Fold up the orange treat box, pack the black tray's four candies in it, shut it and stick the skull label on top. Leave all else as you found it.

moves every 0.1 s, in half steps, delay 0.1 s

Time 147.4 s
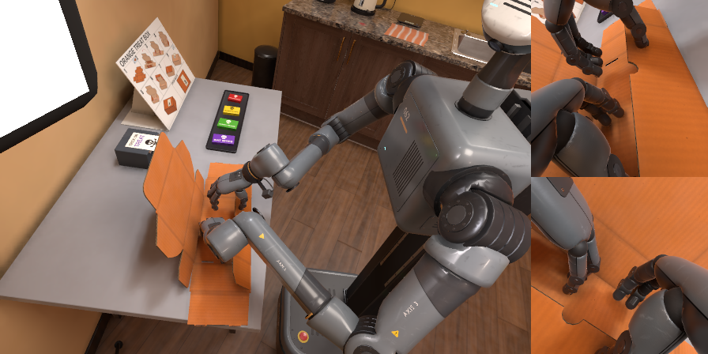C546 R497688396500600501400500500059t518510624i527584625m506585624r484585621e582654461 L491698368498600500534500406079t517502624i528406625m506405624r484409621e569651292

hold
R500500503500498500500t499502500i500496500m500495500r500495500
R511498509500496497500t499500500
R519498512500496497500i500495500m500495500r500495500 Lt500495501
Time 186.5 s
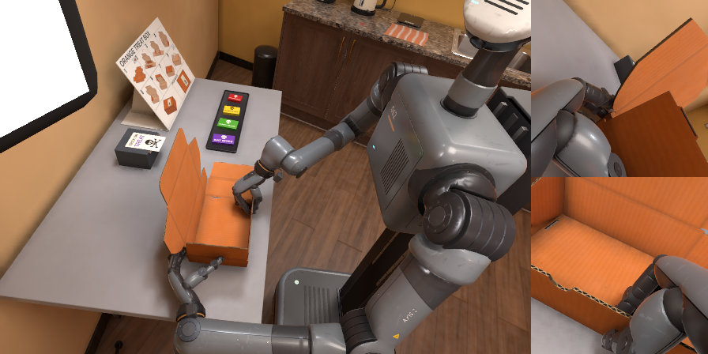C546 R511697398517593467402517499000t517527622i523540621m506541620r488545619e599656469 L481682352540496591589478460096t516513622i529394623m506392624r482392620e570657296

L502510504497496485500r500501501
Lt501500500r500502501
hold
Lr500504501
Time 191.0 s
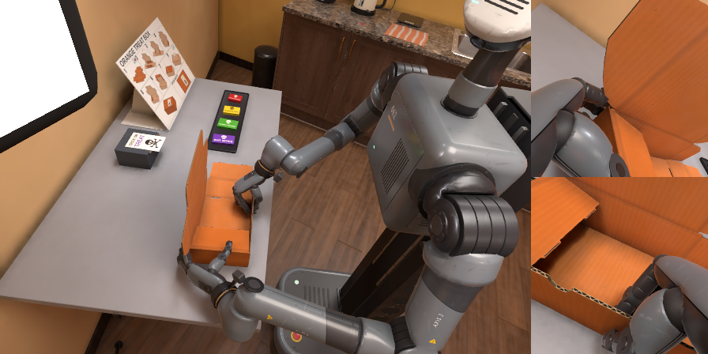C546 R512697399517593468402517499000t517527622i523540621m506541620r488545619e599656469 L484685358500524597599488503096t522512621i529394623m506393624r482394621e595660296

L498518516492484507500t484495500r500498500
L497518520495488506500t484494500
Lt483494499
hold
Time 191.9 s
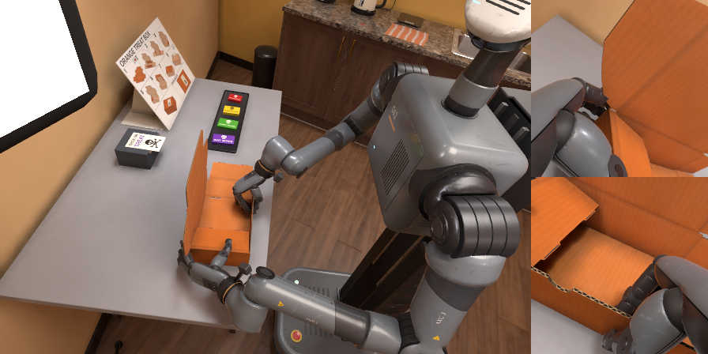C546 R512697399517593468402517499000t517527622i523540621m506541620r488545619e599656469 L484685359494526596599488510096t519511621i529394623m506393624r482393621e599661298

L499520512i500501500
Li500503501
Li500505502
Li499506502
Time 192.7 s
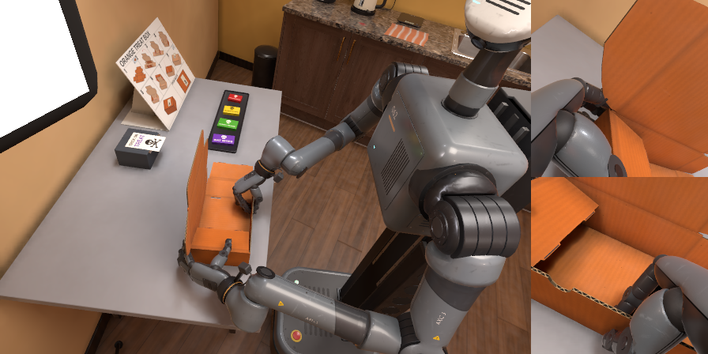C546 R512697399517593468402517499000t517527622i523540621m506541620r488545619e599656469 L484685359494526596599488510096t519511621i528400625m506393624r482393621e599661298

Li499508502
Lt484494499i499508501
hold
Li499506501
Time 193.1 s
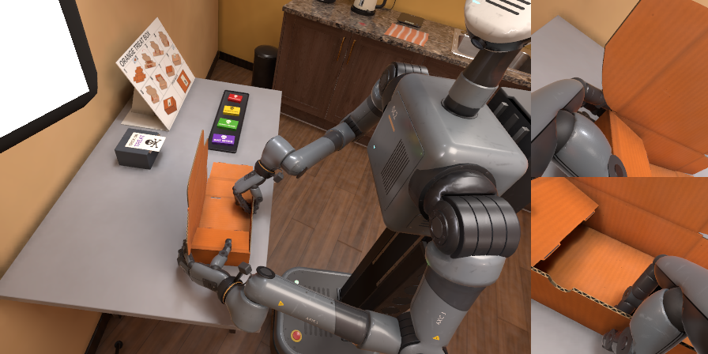C546 R512697399517593468402517499000t517527622i523540621m506541620r488545619e599656469 L484685359493526596599488510096t519511621i528403625m506393624r482393621e599661298

hold
Li499505501
Li499507502
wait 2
Li499508502
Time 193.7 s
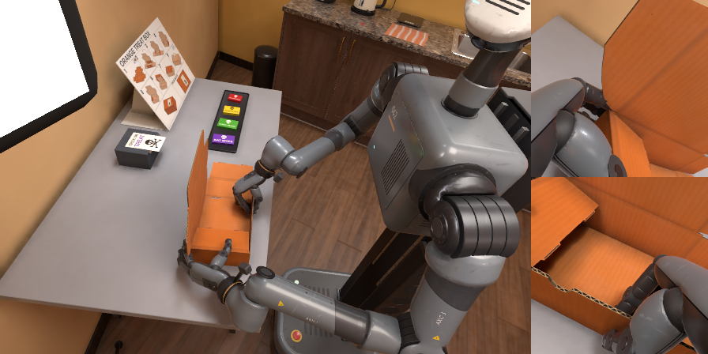C546 R512697399517593468402517499000t517527622i523540621m506541620r488545619e599656469 L484685359493526596599488510096t519511621i528401625m506393624r482393621e599661298

hold
hold
hold
Li499508501
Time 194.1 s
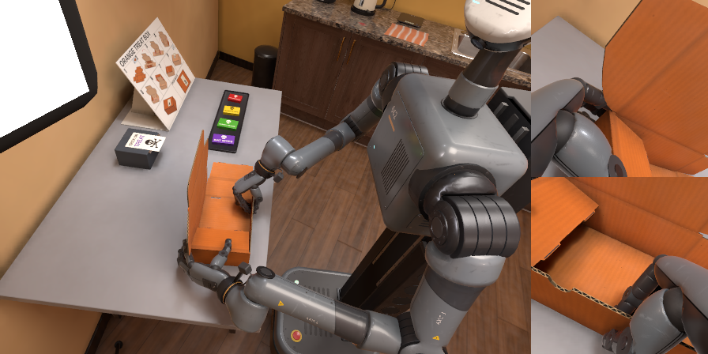C546 R512697399517593468402517499000t517527622i523540621m506541620r488545619e599656469 L484685359493526596599488510096t519512621i528401625m506393624r482393621e599661298

hold
Li499507501
Li499508502
hold
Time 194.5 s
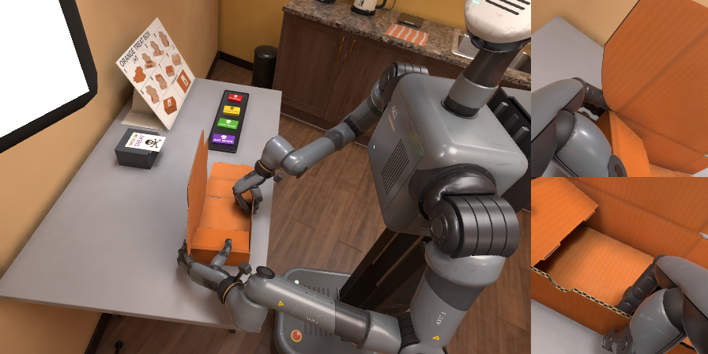C546 R512697399517593468402517499000t517527622i523540621m506541620r488545619e599656469 L484685359493526596599488510096t519511621i528403625m506393624r482393621e599661298

hold
Li499507501
hold
Li499506501
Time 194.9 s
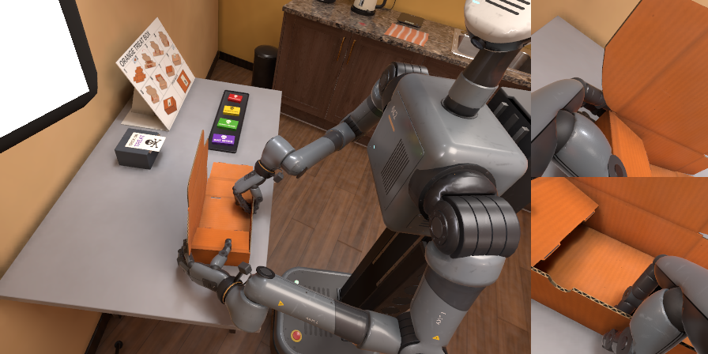C546 R512697399517593468402517499000t517527622i523540621m506541620r488545619e599656469 L484685359493526596599488510096t519511621i528403625m506393624r482393621e599661298

Li499507502
Li499508502
Li499508502
Li499507501
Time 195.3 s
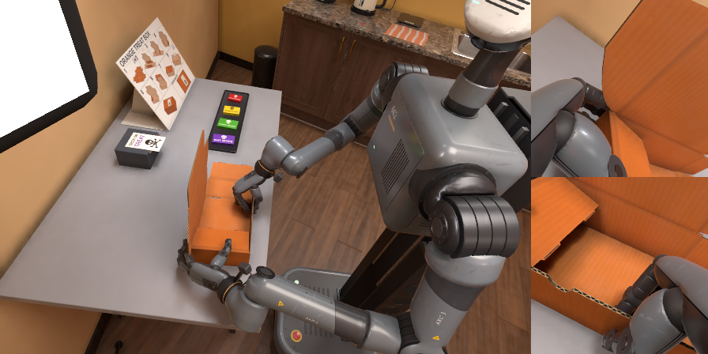C546 R512697399517593468402518499000t517527622i523540621m506541620r488545619e599656469 L484685359493526596599488510096t519512621i528402626m506393624r482393621e599661298

hold
hold
hold
hold
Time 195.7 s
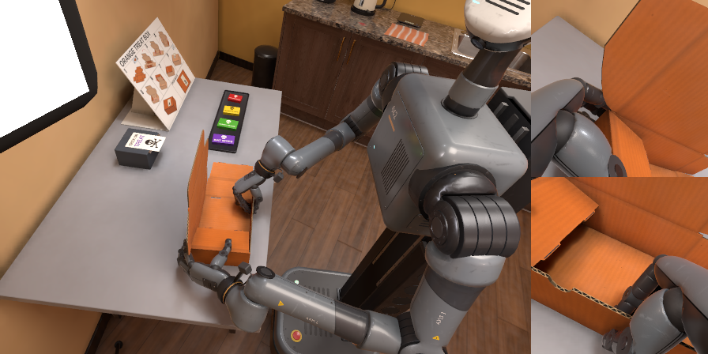C546 R512697399517593468402517499000t517527622i523540621m506541620r488545619e599656469 L484685359493526596599488510096t519511621i528403625m506393624r482393621e599661298

hold
hold
hold
Li499506501
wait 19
L498520509490496503500
L496518505483490499500
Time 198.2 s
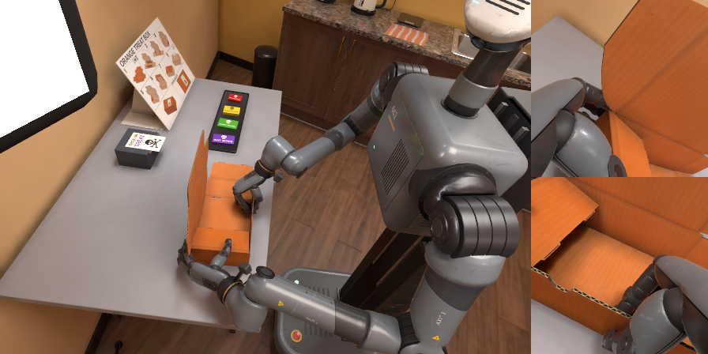C546 R512697399517593468402518499000t517527622i523540621m506541620r488545619e600656469 L484685359493527596599488510096t519511621i528403625m506393624r482393621e599661299

L493514499472484496500
L491512493465478493500
L492508491463476489500e516510548
L495506491461478488500t490494500e506504522
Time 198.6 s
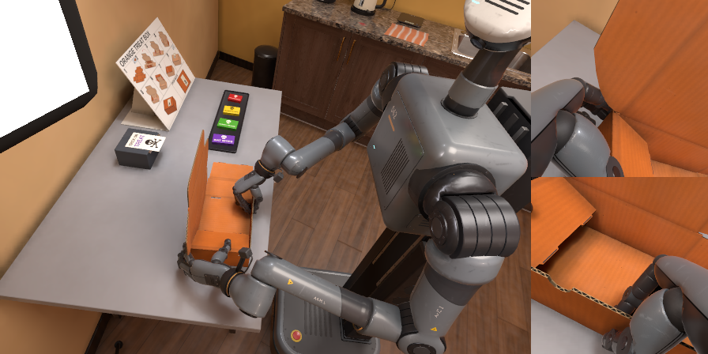C546 R512697399517593467402517499000t517527622i523540621m506541620r488545619e600656469 L483685358486547587595483525096t512512621i528406626m506393624r482393621e602664308

L497506490460480487500t493495500e495502506
L500504490458480485500t496495501e485500496
L501504488458482485500t498495501e476500494
R504534501 L501504488461482485500t500496501e471502498
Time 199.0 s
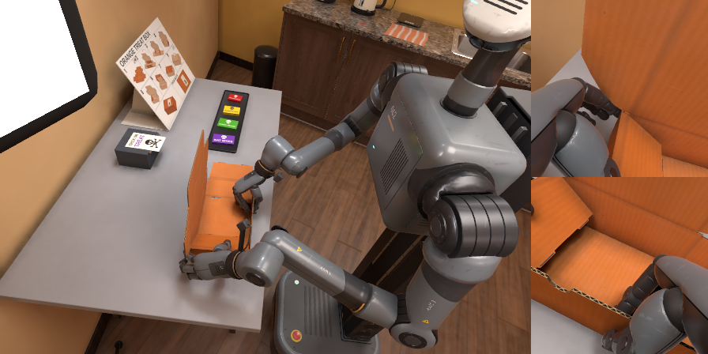C546 R512697399517593467402518499000t517527622i523540621m506541620r488545619e600656469 L484685356481575564587482546095t510511621i528407626m506393624r482393621e599664309

L502504491470486487500t500496501e468502493
L499504492477492490500t500497500i501490498e475500493
R506534502 L496506495486496495500t500497500i501486497
Lt500497500
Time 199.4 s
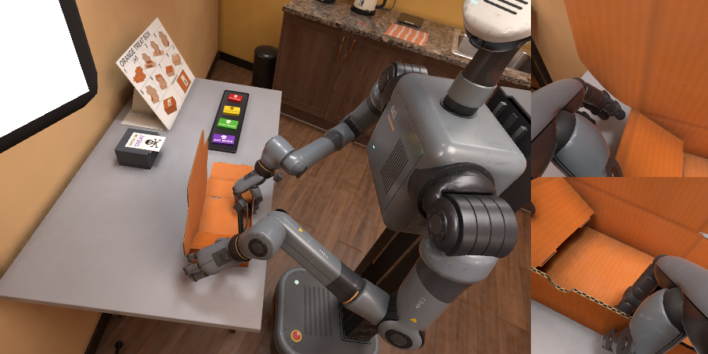C546 R512697399517593467402518499000t517527622i523540621m506541620r488545619e600656469 L485685355482585549582485556095t514510621i528404626m506393624r482393621e594664309

Lt500498500i501493498
Lt500498501
R504534501 L492508497t500498501i500499500
Lt500497501
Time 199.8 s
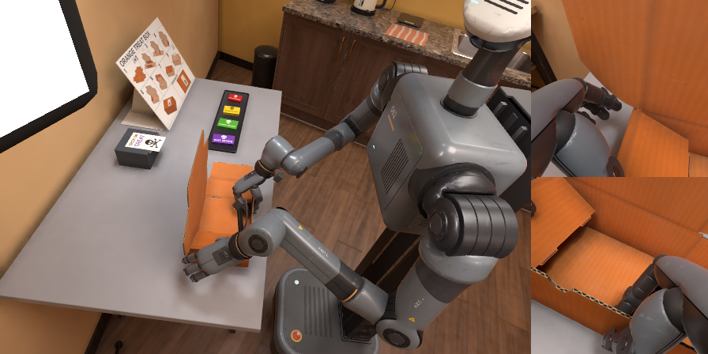C546 R512697399517593467402518499000t517527622i523540621m506541620r488545619e599656469 L485685355482586548582485556096t516511621i529394623m506393624r482393621e594664309

Lt500497501
Lt500497501
Lt500497501
hold
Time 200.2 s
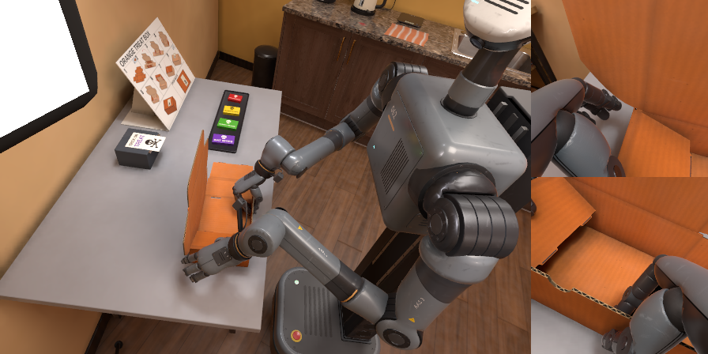C546 R512697399517593467402518499000t517527622i523540621m506541620r488545619e599656469 L485685354483586549582485556096t517511621i529394623m506393624r482393621e594664309

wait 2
Lt500497500
Lt500497501
Lt500497501
Lt500496501
hold
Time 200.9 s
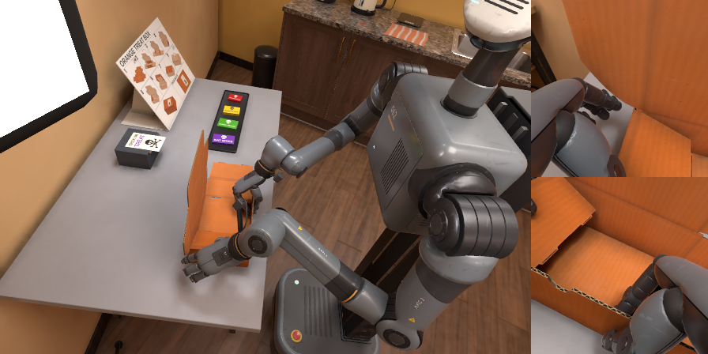C546 R512697399517593467402518499000t517527622i523540621m506541620r488545619e599656469 L485685354483586549582485556096t517511622i529394623m506393624r482393621e594664309

hold
hold
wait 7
L493506499501494498500t499487503i500504501m500505500r500505500
L496506499504486498500t499488502i499510501m500511500r501510500
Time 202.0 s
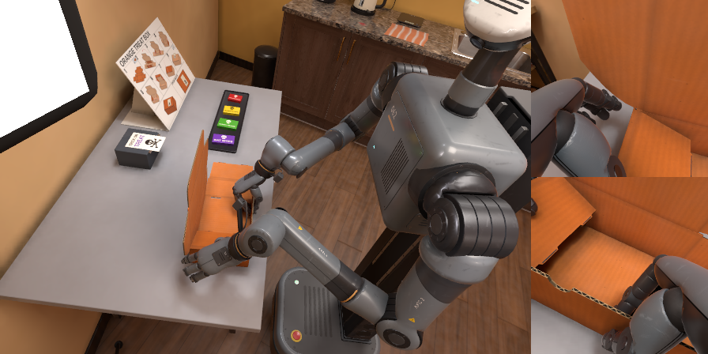C546 R512697399517593467402518499000t517527622i523540621m506541620r488545619e599656469 L485685354482585549581484557096t518509622i529395624m506394624r482394621e594664309

L497504500505476496500i499511501m500512500r501511500e498502509
L497502500506468495500i499512500m500512500r501511500e490500500
L494502501506466495500t500494500i499510500m500510500r501511500e486500499
L496500502508466496500t500495500i500505500m500505500r500504500e484500501
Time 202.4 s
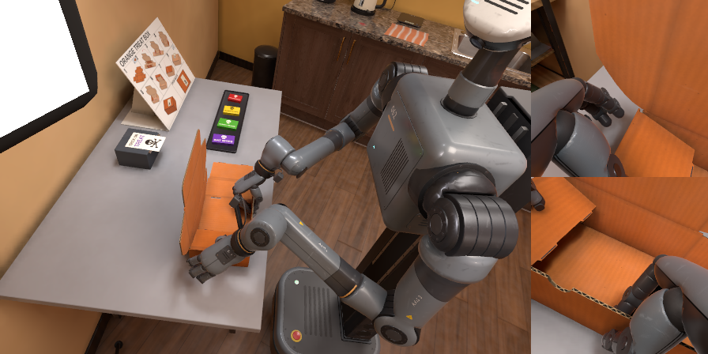C546 R512697399517593467402518499000t517527622i523540621m506541620r488545619e599656469 L486684355474583549566479572074t517500623i528410625m506409624r483409621e593664311

L496500502508468496500t500495500i500503500m500504500r500504500e483500502
L496500502509468495500t500498500m500501500e480500503
L498498503509468495500t500491501i500505500m500503500e479500504
L498498503508468493500t500482500i499510500m500506500e478500506
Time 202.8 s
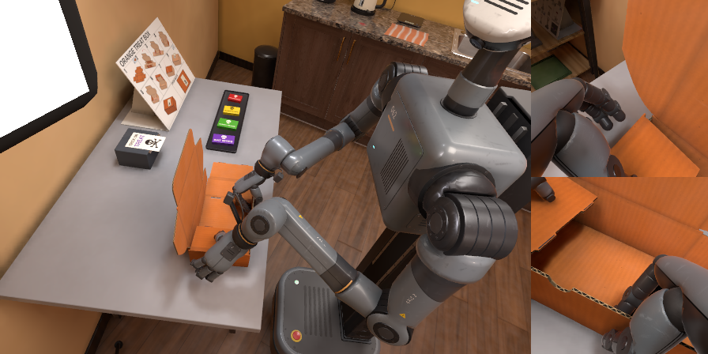C546 R512697399517593467402518499000t517527622i523540621m506541620r488545619e599656469 L486683355465581547545471584067t517496623i527413625m506412624r484412621e589665311

L498498503508466493500t501478499i499512499m500507499e475498506
L496500502509466495500t500502500i500497500m500499500e476498504
L496500502508468496500t499510499e475498506
L498500503506468495500t499515500e475498506
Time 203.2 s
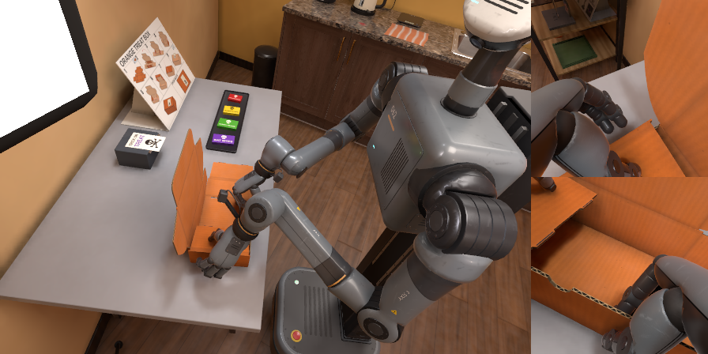C546 R512697399517593467402518499000t517527622i523540621m506541620r488545619e599656469 L486682355455579541518463591060t517491624i527415625m506414624r484412621e584664312

L498498506506470495500t499510499e474498505
L497502508505476496500t499506499e476498504
L498506509498484499500e485498503
L500508513493492502500
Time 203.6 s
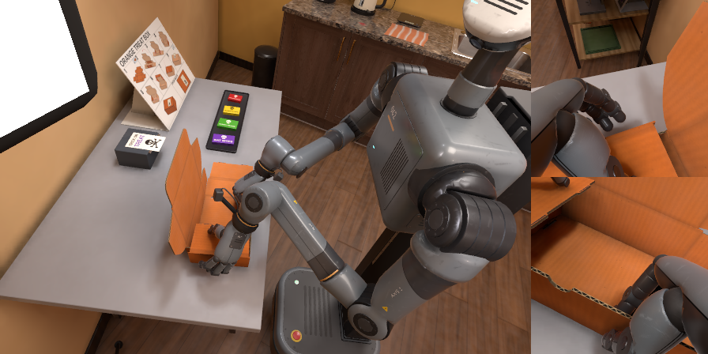C546 R512697399517593467402518499000t517527622i523540621m506541620r488545619e599656469 L486682356450579535503462592068t517498623i527414625m506413624r484412621e579664313

L501512516489498504500t500499500
L501514516489498504500t500498501
L501514516489498504500t499497501
L501514516489500504500t499496501
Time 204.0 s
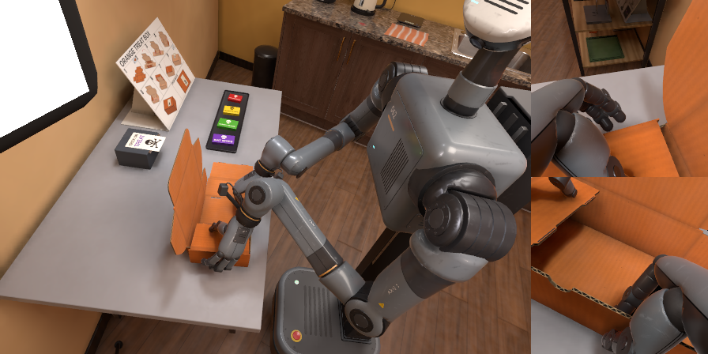C546 R512697399517593467402518499000t517527622i523540621m506541620r488545619e599656469 L487683359446579527503469595068t517498623i527414625m506413624r484412621e579664315

L500512513490500503500t499496501
L498510509494500501500t498496500
L496510505496500499500t498497500
L496508502t497497500
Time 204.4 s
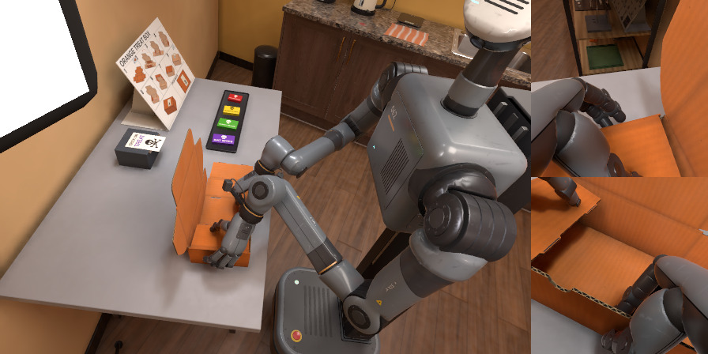C546 R512697399517593467402518499000t517527622i523540621m506541620r488545619e599656469 L488684361444579524503473596064t518494624i527414625m506413624r484412621e578664316

hold
hold
R506532502500500497500 L492518494493500499500t498496500i500505500m500505500r500504500
R506532502497500498500 L489528489486500502500
R504532501492500497500 L483530487481498505500t499496500r500504500
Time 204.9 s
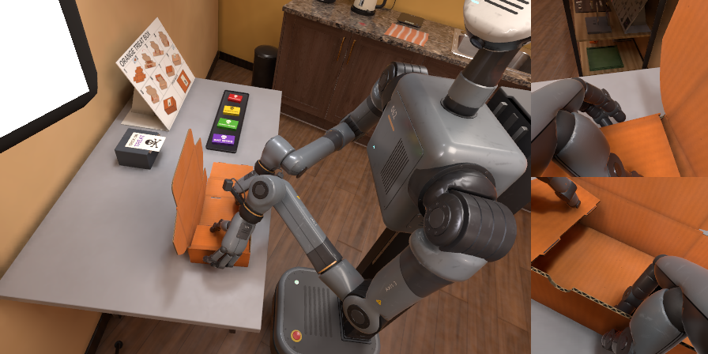C546 R512697399517593466402518499000t517527622i523540621m506541620r488545619e600656469 L488686360443580521503476597062t517495624i527416625m506415624r484414621e578664315

R504532501490500497500 L477528487475498509500i500501500m500499500r500505500
R504530501 L475518490475498513500t501495500i500501500m500499500
R504530501497500498500 L476512492476498514500t501493500i500503500m500501500r500505500e475494493
L481508493475500513500r500504500
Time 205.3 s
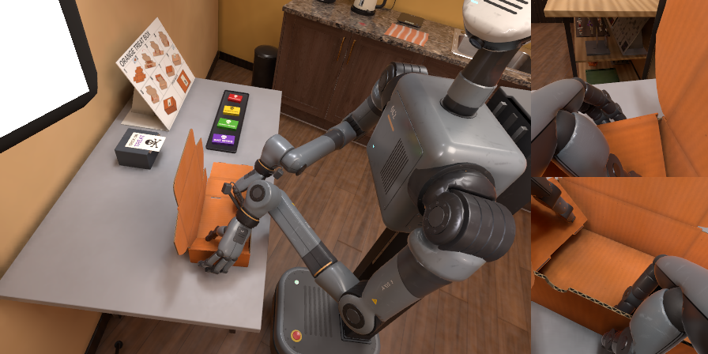C546 R512697399517590461402517498000t517527622i523540621m506541620r488545618e602656470 L484690357436577507503494600057t517492624i527418625m506417624r484419621e573662315

L485506493474500510500t500493500i500503500m500503500r500504500
L488506496474500508500t500493500i500503500m500503500r500503500
L488506496472500506500t500498500i500498500m500500501r500496500
L486506495472500506500m500499500
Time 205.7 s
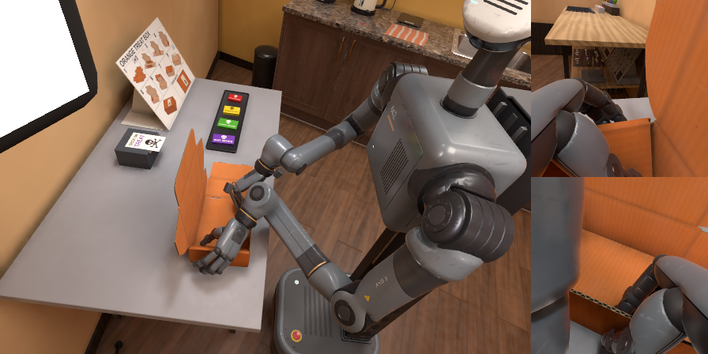C546 R512697399517590460402517498000t517527622i523540621m506541620r488544618e602656470 L481690356430571492503514599051t516488624i526422625m506420625r485424621e569661315

L487508497474500508500
L488510496478500506500
L488514496485500503500t501497500i500499500
L490518497492500504500
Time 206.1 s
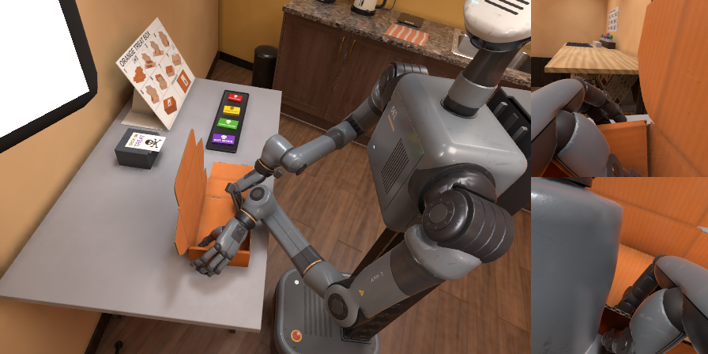C546 R512697399517590460402517498000t517527622i523540621m506541620r488544618e602655470 L480690355427565480503532595055t516490624i527419625m506418625r484419621e566660317

L490522497
L490526497t501496499
L490526497
L490526497499498504500
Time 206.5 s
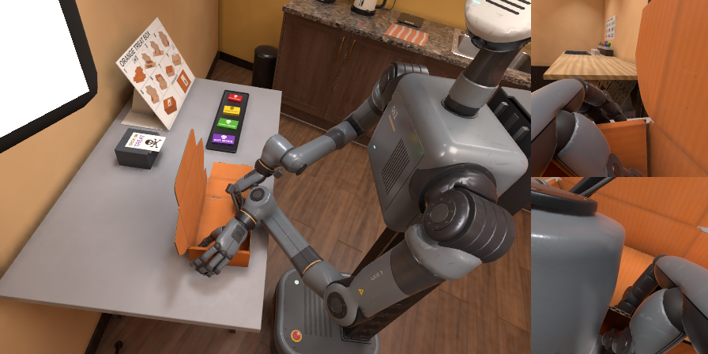C546 R512697399516590460401517498000t517528622i523540621m506541620r488544618e602655470 L480690355427566480504534594054t518489623i527419625m506418625r484419621e566660317

Lt499497500
Lt499497500
hold
Li500502500m500502500r500502500
L490522497t499499501i500505500m500505500r500505500
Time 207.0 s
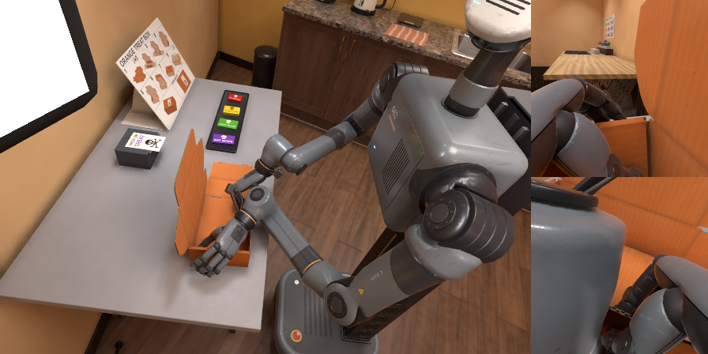C546 R512697399516590460401517498000t517528622i523540621m506541620r488544618e602656470 L480690355428567480505534594053t518488623i527419625m506419625r484419621e566660317

hold
L490520497i500505500m500505500r500505500
Lt499500500i500505500m500505500r500506500
L490518497i500505500m500505500r500506500
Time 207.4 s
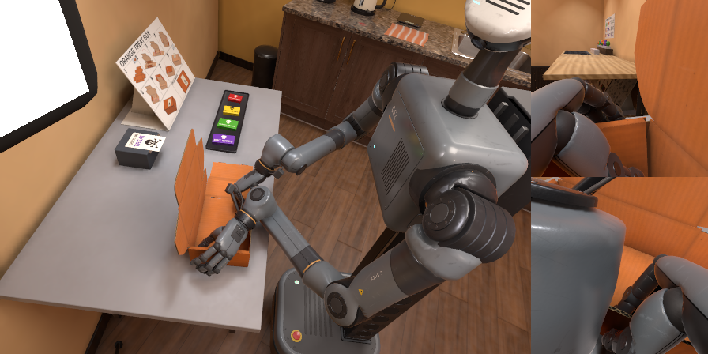C546 R512697399516590460401517498000t517528622i523540621m506541620r488544618e602656470 L480690355428566480505534594047t518488624i526425625m506425625r485425621e566660317

Li500505500m500505500r501506500
Li500505500m500505500r501506500
Li500505500m500505500r501506500
Li499505500m500505500r501506500
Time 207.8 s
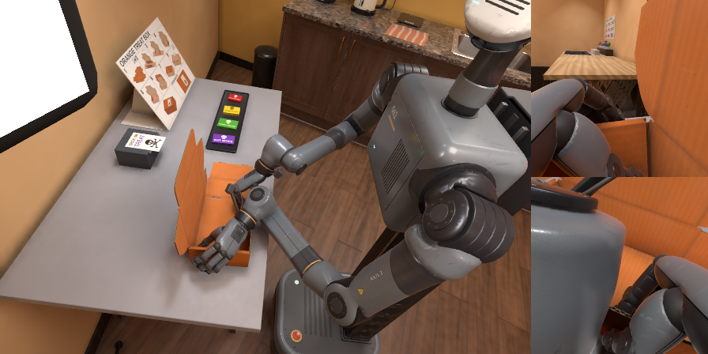C546 R512697399516590460401517498000t517528622i523540621m506541620r488544618e602656470 L480690355428566479504534594041t518489624i526431625m506431625r486433621e566660317

Li499505500m500505500r501506500
Li499505500m500505500r501506500
Li499506500m500505500r501506499
Li499506500m500505500r501506499
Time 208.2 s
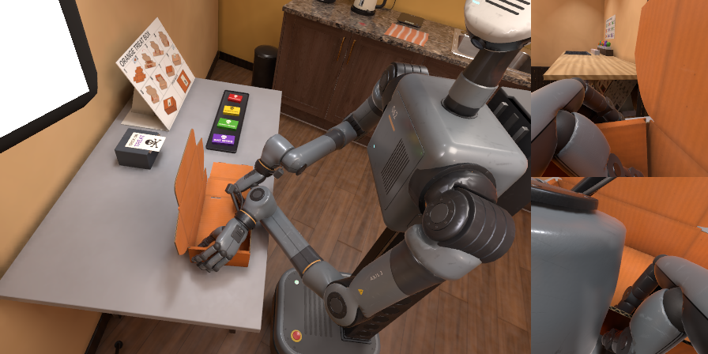C546 R512697399516590460401517498000t517528622i523540621m506541620r488544618e602656470 L480690355428566479504534594035t518489624i525437625m506437625r486440621e566660317

Li499506500m500505500r501506500
Li499506500m500505500
L490520497i499506500m500505500r500505500
Li499506500m500505500
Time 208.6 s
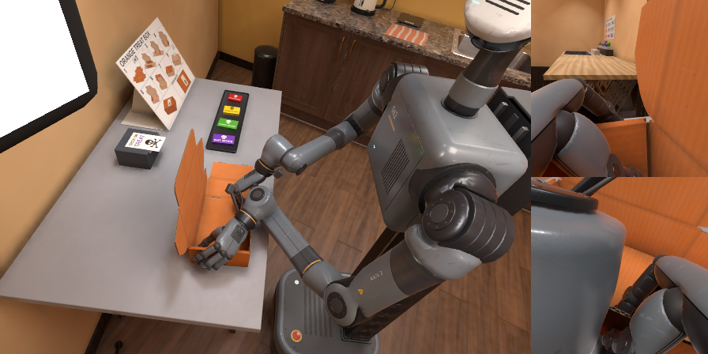C546 R512697399516590460401517498000t517528622i523540621m506541620r488544618e602656470 L480690355428566479504534594029t518489624i524444625m506443625r487446621e566660317

Lm500505500
Lt499488499i500505498m500501499r500503500
Lt501473496i499512494m500504497
Lt502460490i498519490m500506495
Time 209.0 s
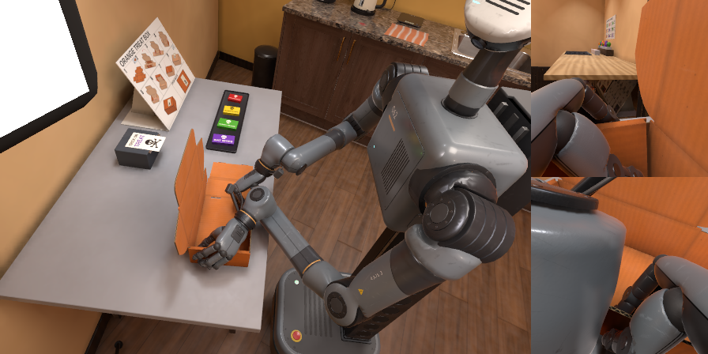C546 R512697399516590460401517498000t517528622i523540621m506541620r488544618e602656470 L480690355428566479504534594022t517486624i524447625m506447624r487450621e566660317

Lt503458487i498521489m500507496
Lt503458486i498523489m500509497r500502500
Li498525489
hold
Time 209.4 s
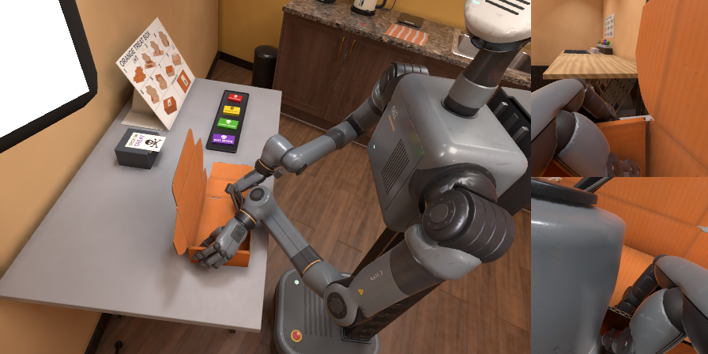C546 R512697399516590460401517498000t517528622i523540621m506541620r488544618e602656470 L480690355428567480505533594015t517481623i524447625m506450623r487452621e566660317

hold
hold
hold
hold
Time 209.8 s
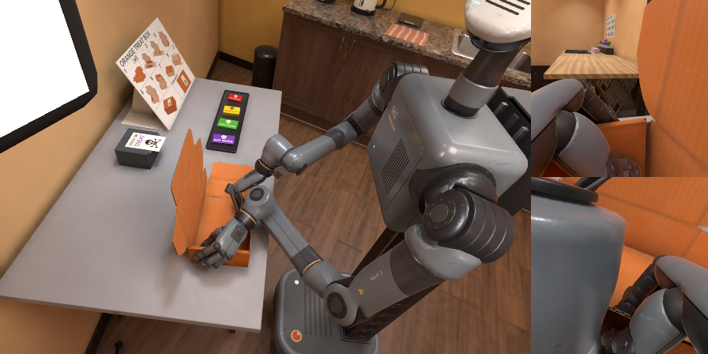C546 R512697399516590460401517498000t517528622i523540621m506541620r488544618e602656470 L480690355428567480504533594014t517480623i524448625m506451623r487452621e566660317

hold
L495518496512498501500
L499516494525496497500e515504487
L504514495529496495500e521506486
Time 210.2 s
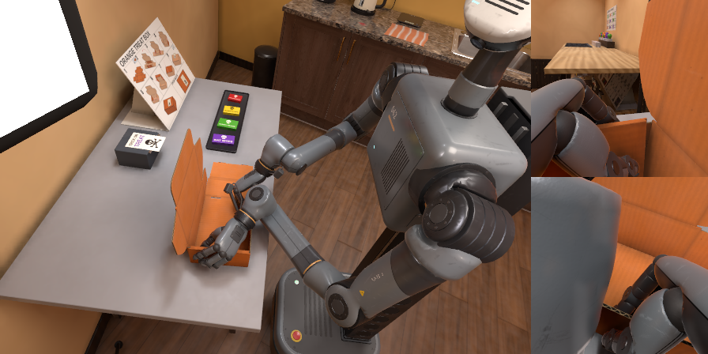C546 R512697399517590460402517498000t517527622i523540621m506541620r488544618e602656470 L480690354431570485504524597007t517474622i524449625m506451623r487452621e567661316

L509512495529498492500t504465487i498526487m500514494e535510491
L514510495531500489500t503470488i498526486m500515493r500506497
L517508498533500487500
L517508501532500484500t504468487i498523488
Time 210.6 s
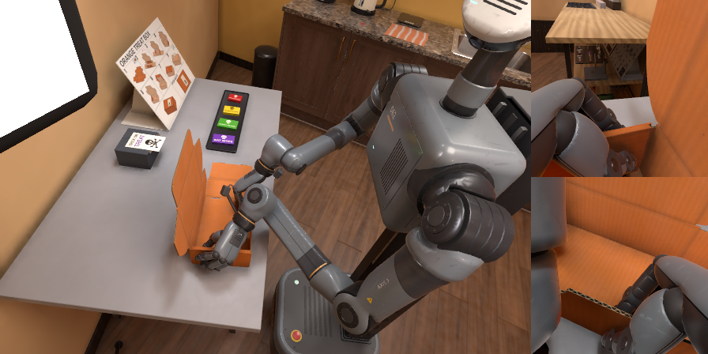C546 R512697399517590460402518498000t517527622i523539620m506541620r488544618e602655470 L482691353436577501503501600003t516472622i524452624m506452624r487452621e574663314

R503530500 L516506505531500486500
L513506510520500490500t505466486i498521489
Lt505465485m500512494
hold
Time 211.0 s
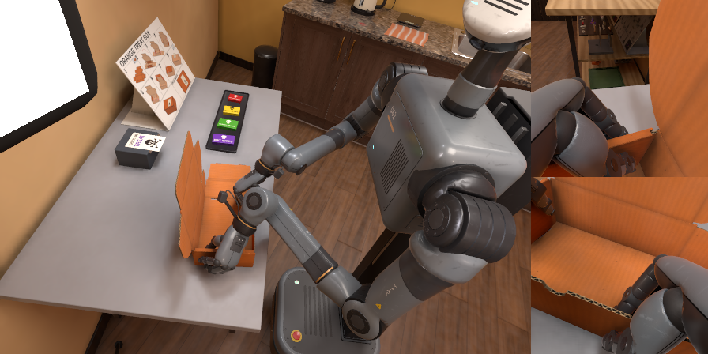C546 R512697399518590460402518497000t517526622i523539620m506541620r488544618e602655470 L484691352440579510501488599003t516472623i523453624m506452625r487450622e577663313

hold
hold
L505506516496502502500t504471490i499517492m500510495r500506497
L502506517487500507500t504476493i499513494m500508496
L502508514484500508500t503480495i499511495m500507497r500505498
